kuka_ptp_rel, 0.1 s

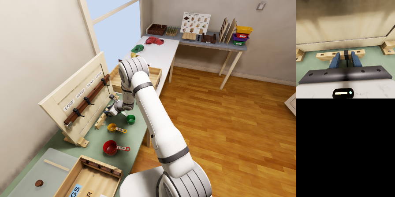R joints -13 58 103 121 42 21, 657 274 87, 42 69 -59, 85 -53 -1, 36. Torso joints 606. Base. Camera 2 131 838, 67 -17 -72, -24 -97 0

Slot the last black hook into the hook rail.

PTP_REL {A1 -0.08, A2 0.23, A3 -0.30, A4 0.01, A5 -0.07, A6 0.08}
